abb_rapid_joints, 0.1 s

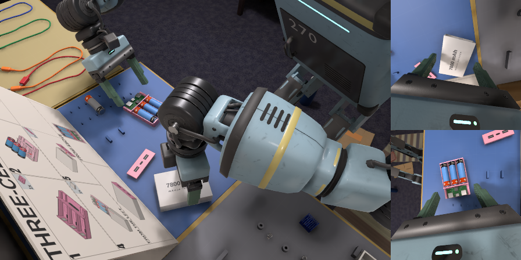R joints 119 46 -93 85 -57 76 -79, 540 -191 45, -22 53 -82, 93 38 0, 82. L joints 121 23 -88 85 89 -92 -138, 564 94 58, 0 0 -100, 35 94 0, 89. Torso joints 333. Camera 731 326 595, -37 -48 -80, -82 57 4
T_ROB_R: MoveAbsJ [118.9,45.8,-93.3,84.6,-57.1,75.8,-79.4], vmax, fine, tool0;
T_ROB_R: g_MoveTo 82.2;
T_ROB_L: MoveAbsJ [120.9,22.6,-87.9,85.0,88.8,-91.5,-137.8], vmax, fine, tool0;
T_ROB_L: g_MoveTo 89.0;
Set_torso [333.3];

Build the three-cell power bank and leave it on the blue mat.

T_ROB_R: MoveAbsJ [117.9,45.8,-93.4,84.5,-57.6,74.9,-79.5], vmax, fine, tool0;
T_ROB_L: MoveAbsJ [120.1,22.5,-88.2,84.9,88.1,-90.9,-137.8], vmax, fine, tool0;
